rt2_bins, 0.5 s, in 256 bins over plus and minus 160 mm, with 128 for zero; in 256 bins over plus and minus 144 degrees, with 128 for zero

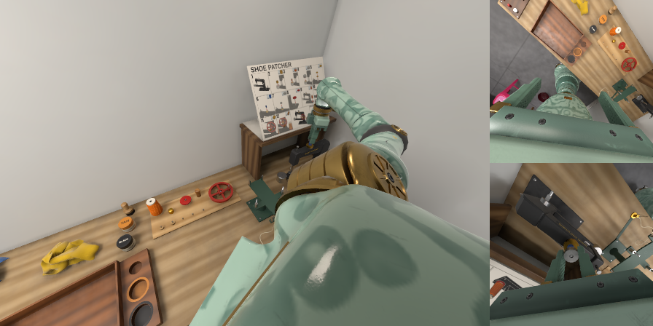R 135 -758 1039, 2 3 -100, -40 92 2, 25. L 410 38 1367, 0 0 -100, 0 -100 0, 110. Base. Head -60 42. Camera 86 -73 1449, 37 -64 -67, -87 -50 0

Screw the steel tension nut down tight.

0 128 128 127 128 128 128 163 128 128 128 128 128 128 0 128 128 128 128 128
